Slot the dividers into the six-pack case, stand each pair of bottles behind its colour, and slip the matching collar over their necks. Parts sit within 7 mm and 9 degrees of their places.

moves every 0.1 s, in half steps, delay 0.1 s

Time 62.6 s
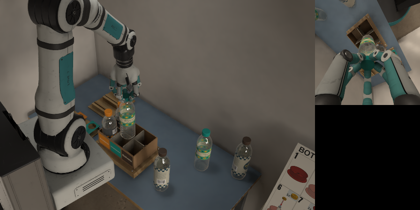C542 R473739528501600500424501566026t500480646i519493646m513517647r488518647l480494646e443611456

R485500496t500509495i488505493m491489493r508488493l511504494
Rt500508497i490504495m493491495r507490495l509503496
hold
Rt500508496m493490494
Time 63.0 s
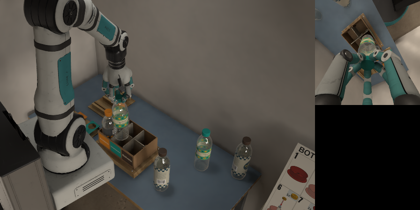C542 R470740528500600500424500566026t500479647i519493646m512517647r487518647l480493646e442611455

Rr507490494
R501502498
R501510498
R501520498502500500500
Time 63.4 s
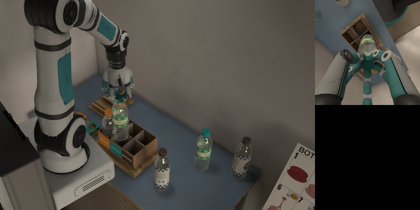C542 R470740528500600500424500565026t500479646i519493646m512517647r487517647l480493647e442611456

R500524498
R500524498
R500528498
R501532498
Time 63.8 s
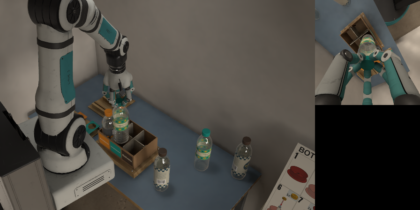C542 R470746528500600500424500565026t500479646i519493646m512517647r487517647l480493647e444612461

R501542496
R501550496
R500556498
R500556498
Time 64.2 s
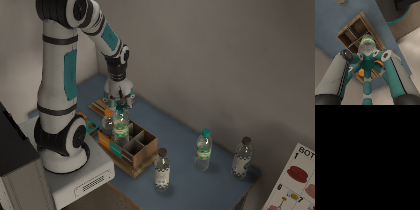C542 R470756528500600500424500565026t500479646i519493646m512517647r487517647l480493647e447614469

R500552498t500509495i489504494m492489493r509489493l511505494
R501546496t500510495i487504493m491488493r510488492l512505494
R501536496t500509496i489504494m492489494r509489493l511505495
R499522496t500508496i490504495m493490494r507490494l509504495
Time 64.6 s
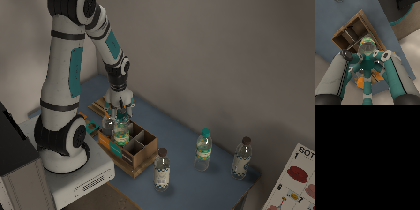C542 R470767528500600500424500565026t500480646i519493646m512517647r488518647l480494646e451618478

R500510498
hold
Rr508489494l510504495
R499500496500500498500t500510496i488504494m492489493r509488493l511504495
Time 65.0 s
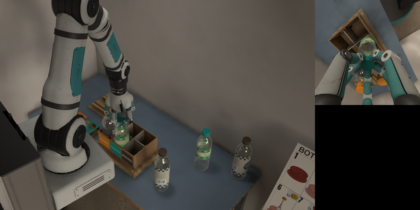C542 R470769528500600500424500565026t500479646i519493646m513517647r487518647l480494646e451619479

Rt500511495i487505493m491487492r510487492l513505494
Ri486505492m490487491r510486491l513505493
Rt500508496i489504495m493490494r508489494l510504495
Rt500503498i496501498m497497498r503496498l503501498
R500502498t500499500i501500500m500501500r500501500l499500500
hold
Rt500499500i501500500m501501500r499501500l499500500
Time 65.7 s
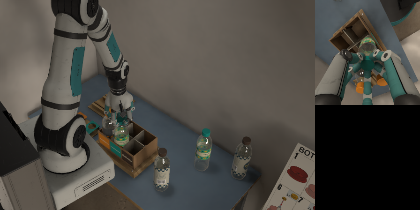C542 R470769528501600500424501565029t500478647i521493646m513518647r487519647l478493647e451619479

Rt500499500i501500500l499500500
Rt500497500i503499500m502502500r498502500l497499500
Rt500493500i507498500m504506500r496506500l493498500
Rt500490500i510497500m505508500r494508500l491497500
R501494498
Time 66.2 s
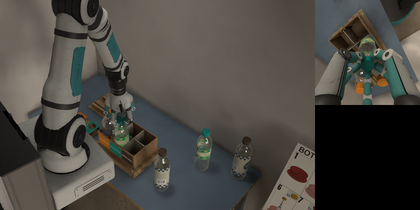C542 R470770528501600500424501565037t500473647i525492646m516521647r484522647l474492647e451619480

R501486498m503504500r497503500
R501472498
R503452495
R521442493
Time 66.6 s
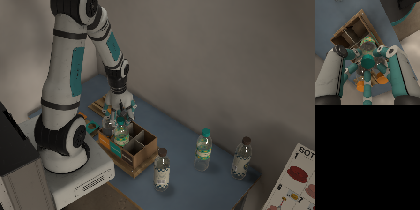C542 R470766528501600500424501565050t500467647i531489646m519527647r480526647l469490647e449616474

R557444488
R587458485
R605476483
R611490481
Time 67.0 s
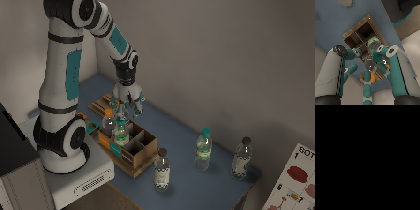C542 R484755526501600501424500565050t500467647i531489646m519527647r480526647l468490647e452615468

R611498481500500500500
R611502481
R611504481
R611504481
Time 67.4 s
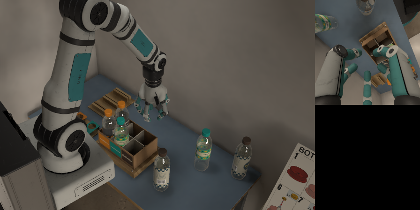C542 R507755522500600501424499565050t500467647i531489646m519527647r480526647l468490647e463618470

R611504481
R612506479
R610508480
R606510480498500500500
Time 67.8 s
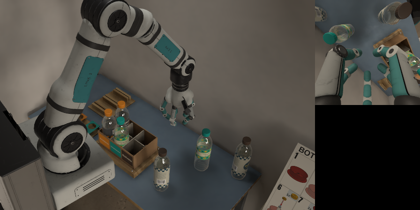C542 R531756518500600501424499565050t500467647i531489646m519527647r480526647l468490647e476624472

R603516483
R587524485
R557530488
R527524493
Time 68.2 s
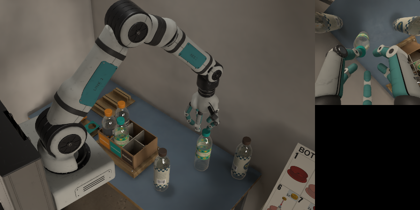C542 R552761515499600500424499565050t500467647i531489646m519527647r480526647l468490647e488632474

R509512496
hold
hold
hold
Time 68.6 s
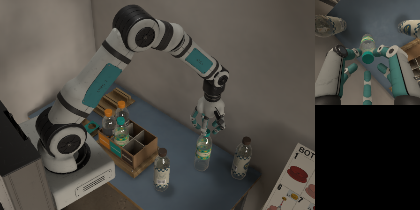C542 R554764514499600500424500565050t500467647i531489646m519527647r480526647l468490647e489634474

hold
R496512499t500501500i499501500m499499500r502498500l501500500
R495526497t500505500i496502500m497496500r504495500l505501500
R495528497t500508500i492503500m495493500r506493500l508503500
